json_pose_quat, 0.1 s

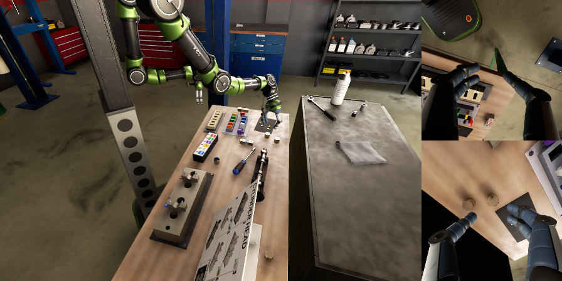R 627 -227 898, 0 1 -100, -15 99 1, 53, tips 0 -36 146, 12 34 147, -12 34 147. L 408 238 903, 0 0 -100, 50 87 0, 41, tips 0 30 146, 12 -29 147, -12 -29 147. Base. Camera -154 -979 1599, 36 70 -62, 88 -48 -2
{"right": {"position": [0.627, -0.227, 0.898], "rotation": [0.002, 0.078, -0.997, -0.004], "gripper": 0.053, "thumb": [0.000, -0.036, 0.146], "index": [0.012, 0.034, 0.147], "middle": [-0.012, 0.034, 0.147]}, "left": {"position": [0.408, 0.238, 0.903], "rotation": [0.000, 0.257, 0.966, -0.001], "gripper": 0.041, "thumb": [0.000, 0.030, 0.146], "index": [0.012, -0.029, 0.147], "middle": [-0.012, -0.029, 0.147]}, "base": [0.000, 0.000, 0.000]}

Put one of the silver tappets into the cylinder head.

{"right": {"position": [0.620, -0.223, 0.875], "rotation": [0.001, 0.301, -0.953, 0.000], "gripper": 0.042, "thumb": [0.000, -0.029, 0.145], "index": [0.012, 0.030, 0.146], "middle": [-0.012, 0.030, 0.146]}, "left": {"position": [0.407, 0.238, 0.903], "gripper": 0.042}}
